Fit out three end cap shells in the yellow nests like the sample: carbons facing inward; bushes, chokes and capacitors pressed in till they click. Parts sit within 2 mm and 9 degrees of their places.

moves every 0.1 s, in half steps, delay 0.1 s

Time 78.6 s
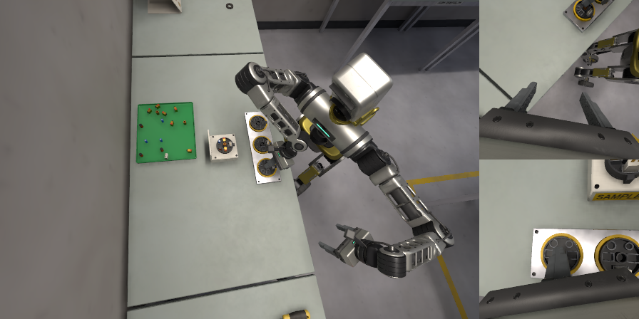C569 R555729326460590483461501592000e526650377 L602697253473591532577500564084e681676252

hold
hold
R500498500
R497470503
R481438515
R465422533500498500522e484472585
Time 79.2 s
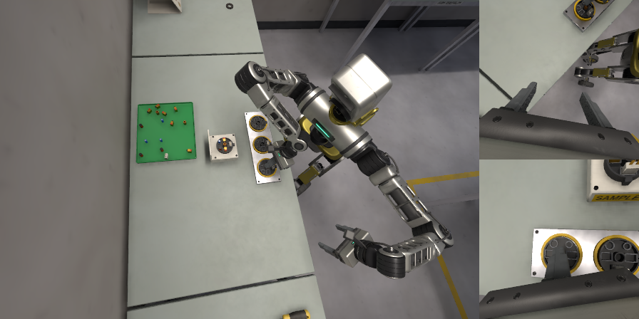C569 R555724326461591484461500592000e526647383 L602697253473591532577500564084e681676252

R439434554500496500500e475486616
R420454569500494500500e468512637
R411474579500492500500
R406486580500492500500
R403496577502494501500
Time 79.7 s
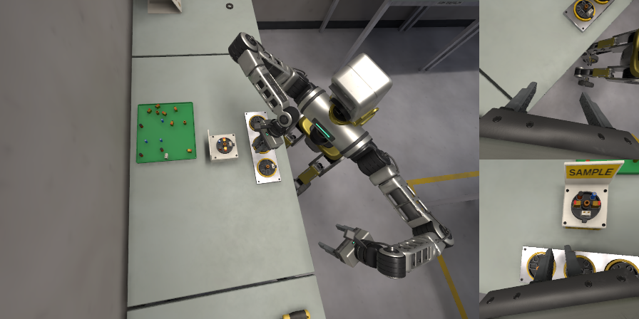C569 R535711344463591481456501590022e518654420 L602697253473591532577500564084e681676252

R402500574501494503500
R400502572501492503500e519572613
R396502570502492501500e527568594
R392500563500494500500
R389500560501494503500
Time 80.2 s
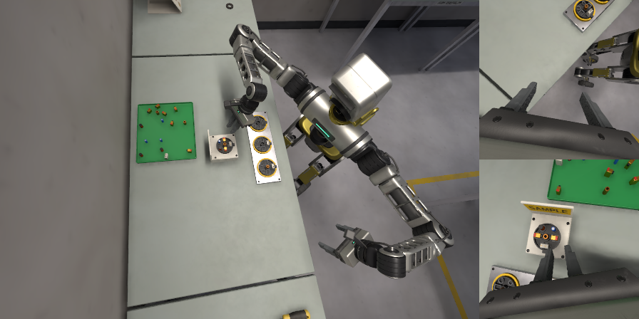C569 R508711364464591478449501586022e524674449 L602697253473591532577500564084e681676252

R387500555501492503500
R385500552501492503500
R383500547499494502500
R381498540500494500500
R380498536502494501500
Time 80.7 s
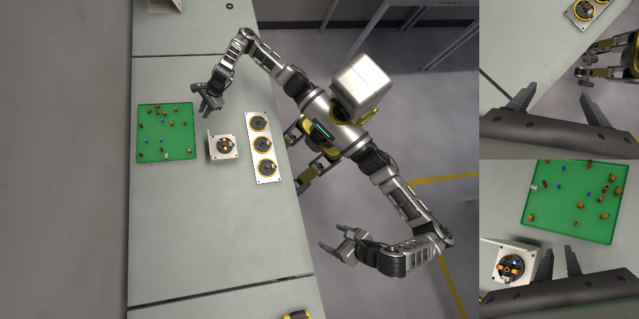C569 R477711379466591475443501582022e526680454 L602697253473591532577500564084e681676252

R379500533501494503500e482476471
R378508529499492502500
R379516525499492504500
R386534523501494503500
R397546520501496503500
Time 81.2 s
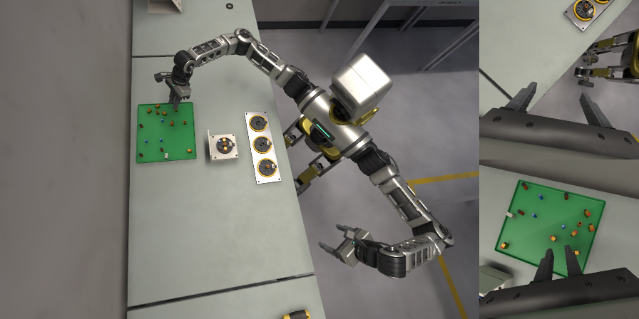C569 R444714389468591473437501578022e519675443 L602697253473591532577500564084e681676252

R423556512499496502500
R450558505
R473546500
R489528496
R497514497
